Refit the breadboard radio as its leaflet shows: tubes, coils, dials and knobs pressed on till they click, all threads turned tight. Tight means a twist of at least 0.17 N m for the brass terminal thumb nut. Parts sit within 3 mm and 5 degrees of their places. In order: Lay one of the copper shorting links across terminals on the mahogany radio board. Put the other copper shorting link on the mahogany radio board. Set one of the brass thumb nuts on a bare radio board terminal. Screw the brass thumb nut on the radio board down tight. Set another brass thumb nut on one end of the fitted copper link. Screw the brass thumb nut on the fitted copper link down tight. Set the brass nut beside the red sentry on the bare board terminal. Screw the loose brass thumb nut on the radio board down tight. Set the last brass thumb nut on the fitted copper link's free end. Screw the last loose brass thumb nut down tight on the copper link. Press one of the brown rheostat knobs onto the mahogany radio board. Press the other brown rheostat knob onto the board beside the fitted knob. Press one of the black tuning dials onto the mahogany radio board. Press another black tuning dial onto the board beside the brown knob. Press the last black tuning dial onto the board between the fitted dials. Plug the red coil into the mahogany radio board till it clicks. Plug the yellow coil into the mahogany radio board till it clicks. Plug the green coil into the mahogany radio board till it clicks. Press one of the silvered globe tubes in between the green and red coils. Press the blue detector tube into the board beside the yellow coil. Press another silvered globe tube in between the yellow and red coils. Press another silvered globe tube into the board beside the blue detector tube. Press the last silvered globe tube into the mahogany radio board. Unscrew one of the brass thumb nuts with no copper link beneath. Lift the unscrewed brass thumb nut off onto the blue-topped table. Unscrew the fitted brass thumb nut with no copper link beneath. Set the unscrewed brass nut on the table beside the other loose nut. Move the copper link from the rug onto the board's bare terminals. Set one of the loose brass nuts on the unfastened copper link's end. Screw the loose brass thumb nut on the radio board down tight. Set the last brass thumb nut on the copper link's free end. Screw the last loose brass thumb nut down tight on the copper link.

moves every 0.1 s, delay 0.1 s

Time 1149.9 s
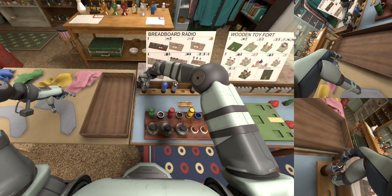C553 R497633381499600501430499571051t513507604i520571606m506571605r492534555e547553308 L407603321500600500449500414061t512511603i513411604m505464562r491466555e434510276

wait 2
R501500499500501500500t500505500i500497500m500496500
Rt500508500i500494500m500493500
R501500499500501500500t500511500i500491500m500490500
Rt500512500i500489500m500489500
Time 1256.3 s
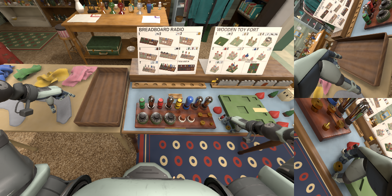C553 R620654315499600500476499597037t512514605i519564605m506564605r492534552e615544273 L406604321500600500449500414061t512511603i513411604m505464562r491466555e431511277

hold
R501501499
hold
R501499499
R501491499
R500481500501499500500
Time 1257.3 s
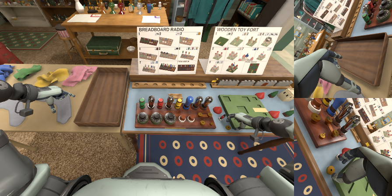C553 R619642315499600501466498594037t512514605i519564605m505564605r492534555e610535272 L406604321500600500449500414061t512511603i513411604m505464562r491466555e431511277

R459479503500477501500e477478505
R454488503500477500500
R452497503500478500500
R452502503500478501500
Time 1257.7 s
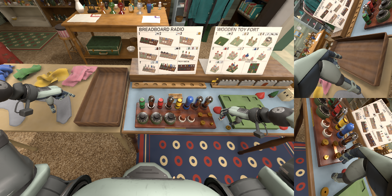C553 R602631316499600502437498578037t512514605i519564605m505564605r492534555e602526274 L406603321500600500449500414061t512511603i513411604m505464562r491466555e431511277

R457506503500480501500
R463509502500483500500
R476513501500488500500
R488514501500494501500
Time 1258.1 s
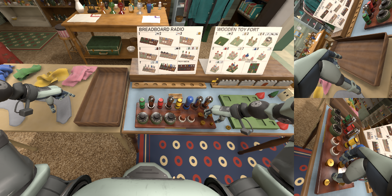C553 R583633318499600501417498556037t512514605i519564605m505564605r492534555e594526282 L406603321500600500449500414061t512511603i513411604m505464562r491466555e431511277

R496510500500498501500
hold
hold
R501501499
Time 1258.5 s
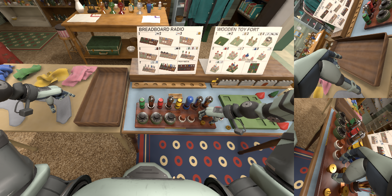C553 R580636318498600501414498552037t512514605i519564605m505564605r492534555e593528285 L406603321500600500449500414061t512511603i513411604m505464562r491466555e431511277

R501502499
R501507500
R501512500500499500500
R501514500
R501514500
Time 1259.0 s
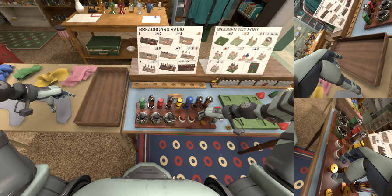C553 R580639318498600501414498551037t512514605i519564605m505564605r492534555e594530286 L406603321500600500449500414061t512511603i513411604m505464562r491466555e431511277

R501512500
R501509499
R501506499
hold
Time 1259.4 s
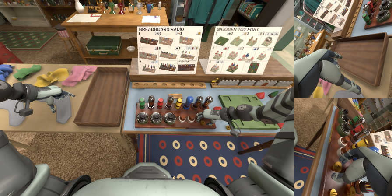C553 R580643318498600501414498551037t512514605i519564605m505564605r492534555e595534288 L406603321500600500449500414061t512511603i513411604m505464562r491466555e431511277

hold
hold
Rt500504500i501496500m500496500
R501501500500499500500t500508500i501493500m500493500
Rt500510500i500490500m500490500
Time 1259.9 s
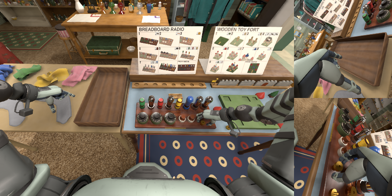C553 R580644318498600501414498551034t512516605i520562606m505562605r492534555e595535288 L406603321500600500449500414061t512511603i513411604m505464562r491466555e431511277

Rt500510500i500494500m500492500
Rt500505500i500494500m500494500
Rt501505499i500496499m500498499
R500501499500499500500t502515495i499491497m499494497r500500498
Rt503521492i498489496m499492496
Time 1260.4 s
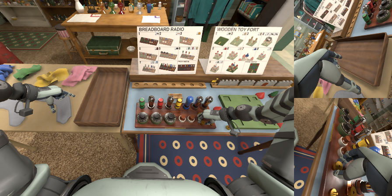C553 R580644318499600501414498550019t512523605i521555606m506554606r492534555e595535288 L406603321500600500449500414061t512511603i513411604m505464562r491466555e431511277

Rr500500497
Rt504523492i498487496m500491497
Rt504525490i498485495m500490496r500500498
R500500499501496500500t505528488i497484494m500489495r500500498
R500500499501478500500t505529487i497484494m500489494r500500498
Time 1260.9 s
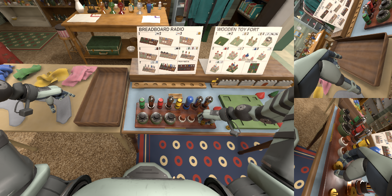C553 R580644318499600501413499550016t511524604i521554605m505551605r492534552e595535288 L406603321500600500449500414061t512511603i513411604m505464562r491466555e431511277

R500501499500458500500m500489495r500500498
R499501499499447500500i497483494r500500498
R499500497499448500500
R500500497500466500500
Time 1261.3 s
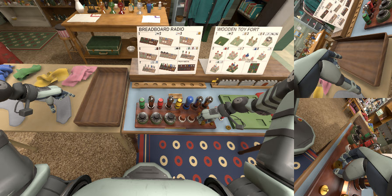C553 R580644319499600501400499502015t515525604i520555606m505550604r492534549e591539294 L406603321499600500449500414061t512511603i513411604m505464562r491466555e431511277

Rt501528488m499491496r500501499
R501501497t501527489m499492496
hold
R501501498500496500500t503524490i498484494r500501499
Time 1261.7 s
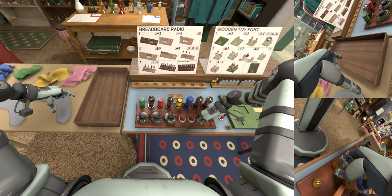C553 R580644318499600501404499473015t512525604i519555606m504550604r492534548e587542297 L406603321500600500449500414061t512511603i513411604m505464562r491466555e431511277

R500501498500481500500t504524491m501492497
R500501498500464500500t504523491i499485495m501493497r500501499
R500501498500456500500t503524491
R501501498500454499500
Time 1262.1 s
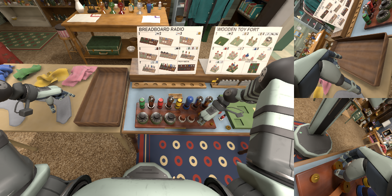C553 R579644318498600502414499448015t512525604i520554605m505551605r492536547e582544301 L406603321499600500449500414061t512511603i513411604m505464562r491466555e431511277

R501501498500454499500t503521492i497487495m499494497
R501501498500457500500t504518494i497488496
R501501498500473500500t504515495i497489497m500495498
R501501499500490500500t504517494
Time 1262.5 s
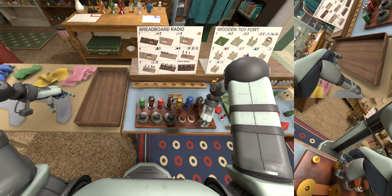C553 R580644318498600501469501405016t511525604i520554605m505551605r492536547e560548307 L406603321500600500449500414061t512511603i513411604m505464562r491466555e431511277

R502501499t503518494i498488496
hold
Rt502515496i499490497m500496498
R502501499500502500500t501505499i499497500m500499500
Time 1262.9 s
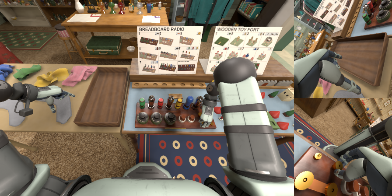C553 R580644317498600501473500404016t512524604i520554606m505551605r492536547e559549307 L406603321500600500449500414061t512511603i513411604m505464562r491466555e431511277

R502501499500503500500t501500500i500501500m500501500
R502501499500507500500t501500500
R502501499500513500500t501500500i500501500m500501500
R502501500500528500500t501500500i500501500m500501500
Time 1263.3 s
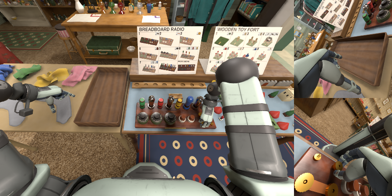C553 R580644317498600501468500405019t512522605i520556606m505553605r492536547e561548307 L406603321500600500449500414061t512511603i513411604m505464562r491466555e431511277

R502501500500544500500t501498500i500503500m500503500
R502501500501552500500t501494500i500506500m500508500r500499502
R501501500501553500500t501493500m500510500r500499504
R500500500500552501500t500496500m500507500r500499504
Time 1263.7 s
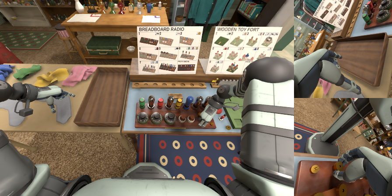C553 R580644318499600501423500436026t512520605i520559606m505557605r492536547e578545303 L406603321500600500449500414061t512511603i513411604m505464562r491466555e431511277

R501500500500552501500t500499500m500502500r500499505
R502501500500552500500t500501500i500500499r500499505
R502501499500552500500
R502501499501552500500m500499500
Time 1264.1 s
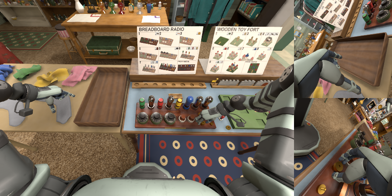C553 R580644318499600501401499517034t513516605i520562605m505563605r492534554e593537291 L406603321500600500449500414061t512511603i513411604m505464562r491466555e431511277

R501501499501552500500
R502501499500552500500
R502501499500552500500
R502501499500552500500
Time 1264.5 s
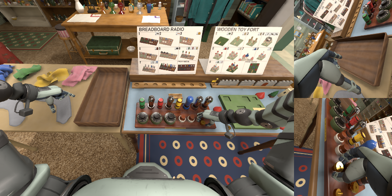C553 R580644318499600501433499574033t513517605i520562605m505562605r492534555e596532286 L406603321500600500449500414061t512511603i513411604m505464562r491466555e431511277

R501500499501551500500
R501500499501543500500e475490511
R501501499500536500500e476492510
R502502498500532500500e472493511
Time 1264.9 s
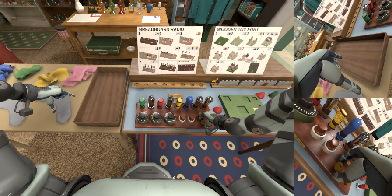C553 R580644318498600501498499600033t513517605i520562605m505562605r492534555e590529287 L406603321500600500449500414061t512511603i513411604m505464562r491466555e431511277

R502501498500530500500e456494518
R501501499500529500500e442497522
R501501500500529499500e437501521
R502501499500530499500
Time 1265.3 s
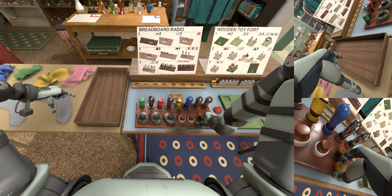C553 R580644317498600501541500591033t513517605i520562605m505562605r492534555e576527294 L406603321499600500449500414061t512511603i513411604m505464562r491466555e431511277

R502500500500534500500
R501501499500539500500
R501501499500544500500
R501501499500549500500
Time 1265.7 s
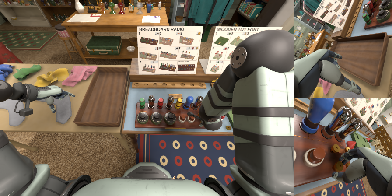C553 R580644317498600500579501562033t513517605i520562605m505562605r492534555e554529298 L406603321499600500449500414061t512511603i513411604m505464562r491466555e431511277

R501501500500552500500
R500501500500552500500
R500501499500542500500
R500501498500523500500
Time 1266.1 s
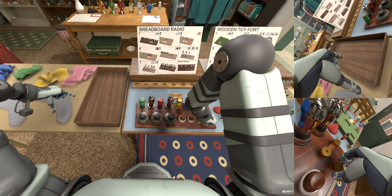C553 R580644317498600501600502494033t513517605i520562605m505562605r492534555e549532299 L406603321500600500449500414061t512511603i513411604m505464562r491466555e431511277

hold
hold
R501501499
Rt500504500i500498500m500497500
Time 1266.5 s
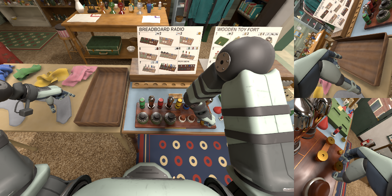C553 R580644317499600501596501473033t513517605i520562605m505562605r492534555e551533300 L406603321500600500449500414061t512511603i513411604m505464562r491466555e431511277

R502501499500499500500t500507500i500494500m500494500
Rt500510500i500491500m500491500
R501501499500499500500t500505500i500491500m500495500
Rt500499500i500496500m500495500
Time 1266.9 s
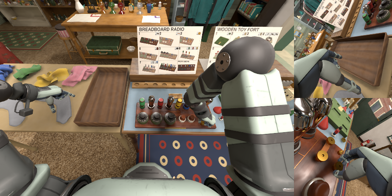C553 R580644317499600501597501474020t512522605i520556605m505555605r492534555e551533300 L406603321500600500449500414061t512511603i513411604m505464562r491466555e431511277

Rt501507498i499498499m500498499
Rt501515495i499496498m500495497r500500498
Rt502521493i498492497m500493496
R501501499500490500500r500500497
R502500499500469500500t502518494
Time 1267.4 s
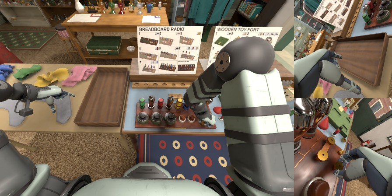C553 R580644317499600501597501475017t512524604i520555605m505554605r492534554e551533300 L406603321500600500449500414061t512511603i513411604m505464562r491466555e431511277

R503500500501453500500i499491497r500500498
R502500500501447500500r500500498
R502500500500449499500
R502500500500456500500r500500498
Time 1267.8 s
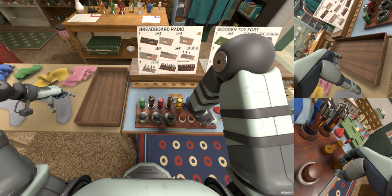C553 R580644317499600501594501533017t512525604i520555605m505553604r492534551e548531299 L406603321500600500449500414061t512511603i513411604m505464562r491466555e432511277

R501500500501460500500
R501501500501463500500r500501498
R501501501500467500500
R501500500500469500500e555493482
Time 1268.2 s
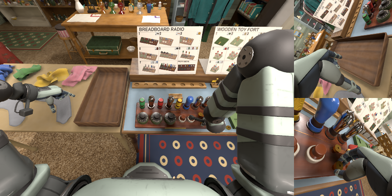C553 R580644317499600501559500580017t512525604i520555605m505553604r492534549e562528297 L406603321500600500449500414061t512511603i513411604m505464562r491466555e431511277

R501500500500469500500e547496482
R500501500500469500500r500501499e535500485
R500500501500467500500e525503490
R500500501501466501500e517505494
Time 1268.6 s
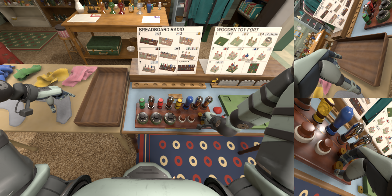C553 R580644317499600501520499598017t512525604i520555605m505553604r492535548e584528290 L406603321500600500449500414061t512511603i513411604m505464562r491466555e431511277

R500500501501461501500
R499500501501453500500
R499500501501448500500
R499500501500446500500
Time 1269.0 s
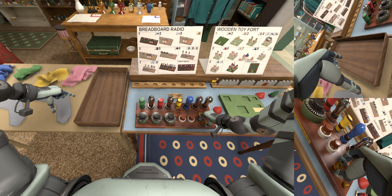C553 R580644318499600501464499593017t512525604i520555605m505553604r492536547e593531287 L406603321500600500449500414061t512511603i513411604m505464562r491466555e431511277

R499500500500446500500
R499500500500446500500
R499500500500446500500
R499501499499446499500
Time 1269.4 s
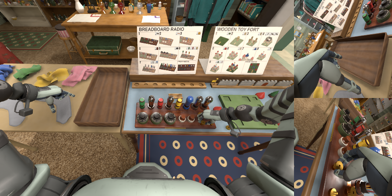C553 R580644318499600502409498540017t512525604i520555605m505553604r492536547e593536290 L406603321500600500449500414061t512511603i513411604m505464562r491466555e431511277

R499501499499447499500
R499500498500447500500
R500500498500447500500
R500501498499447500500
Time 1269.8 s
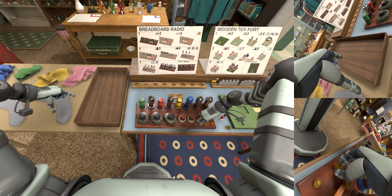C553 R580644318499600502411500455017t512525604i520555605m505553604r492536547e580544301 L406603321500600500449500414061t512511603i513411604m505464562r491466555e431511277

R500501498499447499500
R500501498500447499500
R501500498500462500500
R501500498500484500500t503517494i498490497m499493498
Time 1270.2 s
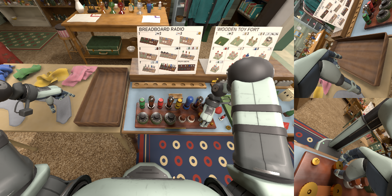C553 R580644318499600502459501409017t512525604i520555605m505553604r492536547e564548307 L406603321499600500449500414061t512511603i513411604m505464562r491466555e431511277

hold
hold
R501501499500502500500t502516495i499491498m500495498
R501501499500504500500t501507498i500496499m500498499
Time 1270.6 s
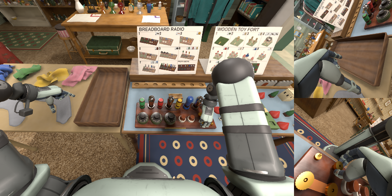C553 R580644317499600501473501404017t513524604i520555605m504552605r492536547e558549308 L406603321499600500449500414061t512511603i513411604m505464562r491466555e431511277

R501501499500507500500t500499500i500500499m500501500
R501500499500513500500i500501500
R502501499500528501500m500501500
R502501500500543501500t501500500i500501500m500501500
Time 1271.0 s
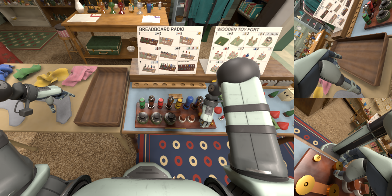C553 R580644317499600501463501407020t512522604i520556604m504554605r492536547e563548307 L406603321500600500449500414061t512511603i513411604m505464562r491466555e431511277

R502501500500551500500t501499500i500502500m500502500
R501500500500552500500t501494500i500506500m500507500r500500501
R501500500501552500500i500506500m501508500r500499504
R501501499501552501500t500496500m501506500r500499504
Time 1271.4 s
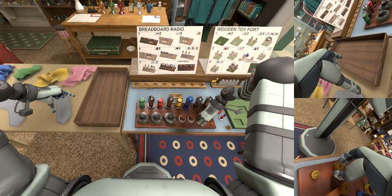C553 R580644318499600501412500452025t513520604i520559605m504557605r492536547e582544301 L406603321500600500449500414061t512511603i513411604m505464562r491466555e431511277

R502501499500552501500i500501500m501502500r500499505
R502501499500552501500r500499504
R502501499500552500500r500499503
R501501499500552500500r500500502
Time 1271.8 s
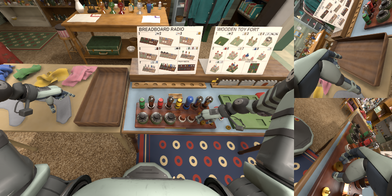C553 R580644318498600501403498526034t513516604i520563605m506562605r492534553e592537292 L406603321500600500449500414061t512511603i513411604m505464562r491466555e431511277

R501500499501552500500
R502501499501552500500r500500501
R502501499500552500500
R502501499500550500500
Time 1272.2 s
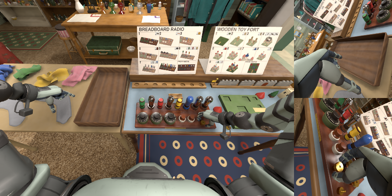C553 R580644318498600501449498586034t513516604i520562605m506562605r492534555e595531286 L406603321500600500449500414061t512511603i513411604m505464562r491466555e431511277

R501500499500543500500
R501501499500536500500e469491512
R501502499500532500500e470492511
R502501499500531500500e456494516
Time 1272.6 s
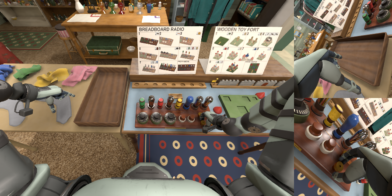C553 R580644317498600500510500600034t513516604i520562605m506562605r492534555e586528290 L406603321500600500449500414061t512511603i513411604m505464562r491466555e431511277

R502500499500529499500
R501500499500529499500e435502518
R500501499500529500500
R502501499501534500500
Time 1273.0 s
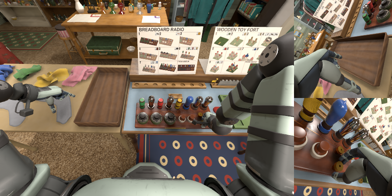C553 R580644317499600500550500587034t513516604i520562605m506562605r492534555e566528296 L406604321500600500449500414061t512511603i513411604m505464562r491466555e431511277

R502501499501539500500
R501501500500544500500
R501501499500549500500
R501501499500552500500
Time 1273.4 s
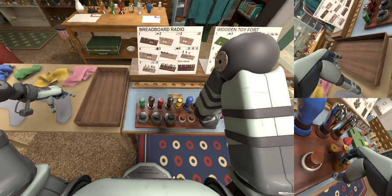C553 R580644317498600501588501548034t513516604i520562605m506562605r492534555e548530298 L406603321500600500449500414061t512511603i513411604m505464562r491466555e431511277

R500501499500553500500
R500501499500543500500
R500501499500523500500
hold
